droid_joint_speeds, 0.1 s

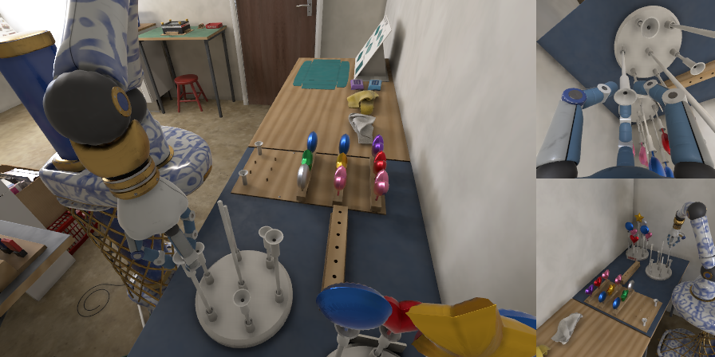R joints 11 26 -48 103 30 57 -102, 384 -333 241, 13 -1 -99, 85 51 10, 26, tips 0 -21 147, 19 10 147, -18 10 147. Torso joints 574. Base. Camera 601 -533 600, -23 73 -64, 97 24 -7

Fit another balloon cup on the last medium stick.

[-0.51, -0.35, -0.40, 0.13, -0.23, 0.18, 0.23, 0.68, 0.000, 0.000, 0.000, 0.000, 0.000, 0.000, 0.000, 0.000, 0.000, -0.003, 0.000, 0.000, 0.00]
